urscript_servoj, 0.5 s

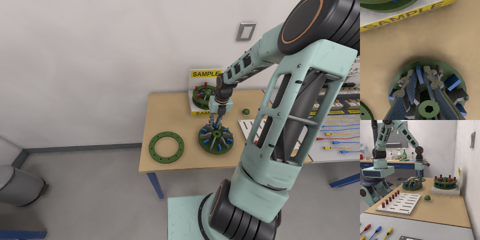R joints 32 33 25 113 -22 39 8, 469 -91 856, 0 0 -100, -2 -100 0, 20. Torso joints 330. Base. Camera -3 130 1462, 65 -4 -76, -6 -100 0
servoj([0.5608, 0.5752, 0.4397, 1.9706, -0.3833, 0.6763, 0.1399])
rq_move(218)
set_torso([0.330])
set_base([0.000, 0.000, 0.0000])

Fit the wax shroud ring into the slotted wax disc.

servoj([0.5869, 0.5107, 0.4724, 1.9596, -0.3366, 0.7476, 0.1042])
rq_move(167)
